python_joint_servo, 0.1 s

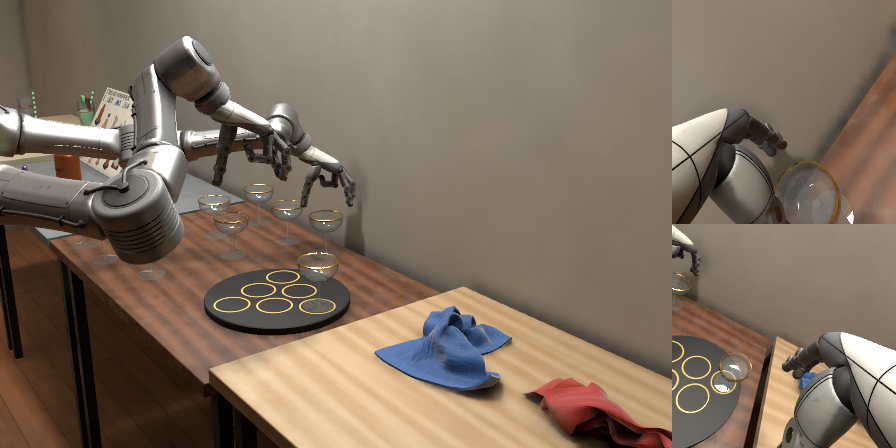R joints 65 66 -33 131 69 -102 69, 586 -242 341, 0 0 -100, 100 0 0, 104, tips 9 -10 133, 26 112 135, 6 113 135, -11 43 71. L joints 72 22 -41 47 45 -65 21, 900 158 141, 0 0 -100, -98 18 0, 100, tips 9 7 134, 26 -109 136, 7 -110 136, -11 -44 71. Torso joints 641. Base. Camera 217 -1542 696, 36 88 -32, 92 -38 0
right.servo_j([1.131, 1.148, -0.568, 2.280, 1.205, -1.781, 1.202])
right.gripper.move(0.104)
right.move_thumb(0.009, -0.010, 0.133)
right.move_index(0.026, 0.112, 0.135)
right.move_middle(0.006, 0.113, 0.135)
right.move_ring(-0.011, 0.043, 0.071)
left.servo_j([1.254, 0.387, -0.708, 0.823, 0.777, -1.126, 0.371])
left.gripper.move(0.100)
left.move_thumb(0.009, 0.007, 0.134)
left.move_index(0.026, -0.109, 0.136)
left.move_middle(0.007, -0.110, 0.136)
left.move_ring(-0.011, -0.044, 0.071)
torso.move(0.641)
base.move(0.000, 0.000, 0.000)

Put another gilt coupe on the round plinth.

right.move_middle(0.007, 0.113, 0.135)
left.servo_j([1.249, 0.386, -0.709, 0.824, 0.775, -1.122, 0.372])
left.gripper.move(0.101)
left.move_thumb(0.009, 0.007, 0.133)
left.move_middle(0.007, -0.110, 0.135)
